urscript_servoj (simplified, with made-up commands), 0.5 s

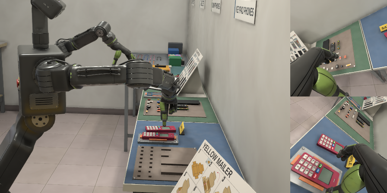R joints 98 34 -111 86 117 -40 -30, 533 -72 975, 0 0 -100, 35 94 0, 77, tips 15 1 125, 24 93 125, 6 93 125, -10 40 66, -21 39 59. L joints 84 71 -57 120 75 -90 45, 447 306 1144, 0 0 -100, -100 0 0, 96, tips 15 12 123, 21 -106 124, 4 -106 125, -13 -107 122, -28 -104 102. Torso joints 457. Base. Camera -83 -1639 1505, 31 92 -24, 95 -31 3
right: servoj([1.7184, 0.5923, -1.9403, 1.5080, 2.0350, -0.7002, -0.5198])
right: rq_move(49)
right: set_thumb([0.015, 0.001, 0.125])
right: set_index([0.024, 0.093, 0.125])
right: set_middle([0.006, 0.093, 0.125])
right: set_ring([-0.010, 0.040, 0.066])
right: set_little([-0.021, 0.039, 0.059])
left: servoj([1.4723, 1.2366, -0.9936, 2.0933, 1.3066, -1.5652, 0.7879])
left: rq_move(0)
left: set_thumb([0.015, 0.012, 0.123])
left: set_index([0.021, -0.106, 0.124])
left: set_middle([0.004, -0.106, 0.125])
left: set_ring([-0.013, -0.107, 0.122])
left: set_little([-0.028, -0.104, 0.102])
set_torso([0.457])
set_base([0.000, 0.000, 0.0000])

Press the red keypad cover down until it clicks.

right: servoj([1.7641, 0.5601, -1.8793, 1.3541, 2.1450, -0.8482, -0.6248])
right: rq_move(43)
right: set_thumb([0.015, -0.001, 0.124])
right: set_index([0.024, 0.094, 0.125])
right: set_middle([0.006, 0.094, 0.125])
left: servoj([1.4756, 1.2350, -0.9919, 2.0918, 1.3089, -1.5691, 0.7872])
set_torso([0.455])
set_base([0.000, 0.000, 0.0001])
